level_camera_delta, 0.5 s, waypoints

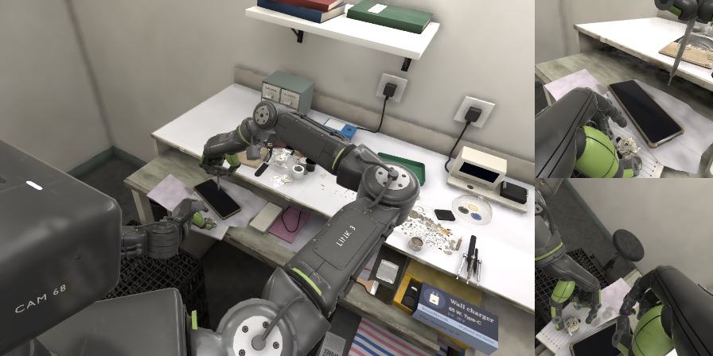R -89 552 616, -10 99 4, -99 -10 14, 0, tips 18 38 106, 19 52 108, 7 45 63, -11 43 56, -22 42 51. L -118 695 597, 56 72 41, 50 10 -86, 26, tips 15 -18 124, 15 -75 125, 6 -44 74, -10 -40 66, -21 -39 59. Camera 1544, 5 67 74, 100 -7 0

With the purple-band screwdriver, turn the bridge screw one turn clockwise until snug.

R478546491501449501500t501504498i501495497r500500500l500500500 L500500500500500500501t500500500i500500500m500500500r500499500l500500501
